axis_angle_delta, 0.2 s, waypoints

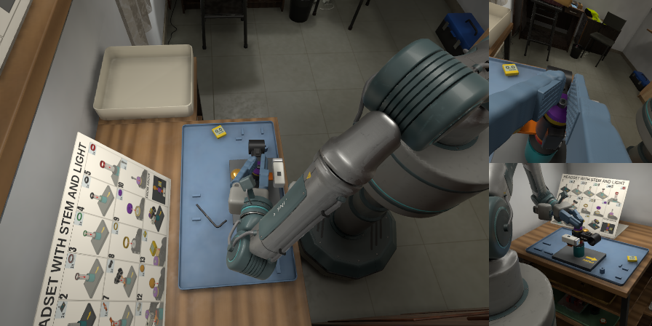R 480 217 171, 9 -96 -27, -99 -11 6, 8. Camera 464 571 801, 8 -48 -88, -98 -22 3

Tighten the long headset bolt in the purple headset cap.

position: -0.2 0.1 0.0; rotation: -0.02 -0.03 -1.00 6.8; gripper: 0.0
